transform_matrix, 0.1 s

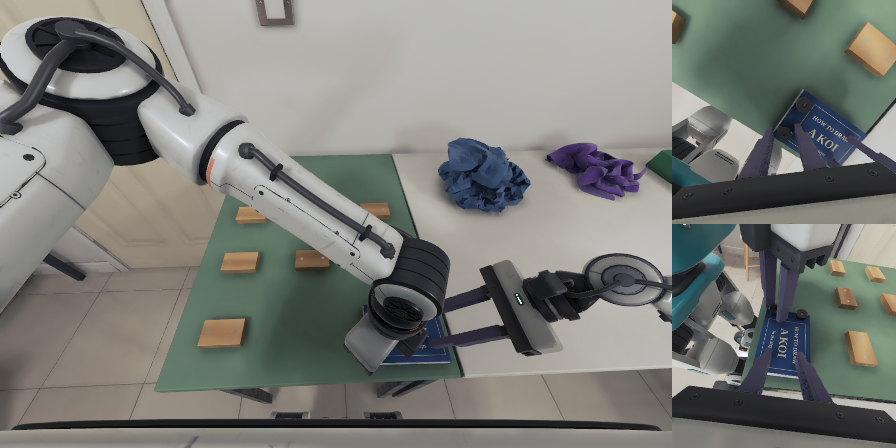R 286 -182 43, -1 68 -74, 100 2 0, 44. L 253 -71 44, 0 0 -100, 70 -72 0, 38. Base. Head 0 50. Camera 146 0 510, 64 0 -77, 0 -100 0
right matrix: -0.018 1.000 -0.011 0.286 0.735 0.021 0.677 -0.182 0.677 0.004 -0.736 0.043; gripper: 0.044
left matrix: 0.717 0.697 -0.002 0.253 0.697 -0.717 0.001 -0.071 0.000 -0.002 -1.000 0.044; gripper: 0.038
base: 0.000 0.000 0.000
head: 0.001 0.873

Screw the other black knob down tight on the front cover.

right matrix: -0.017 1.000 -0.010 0.286 0.741 0.019 0.671 -0.183 0.671 0.004 -0.741 0.039
left matrix: 0.319 0.948 -0.003 0.253 0.948 -0.319 0.000 -0.071 -0.001 -0.002 -1.000 0.044
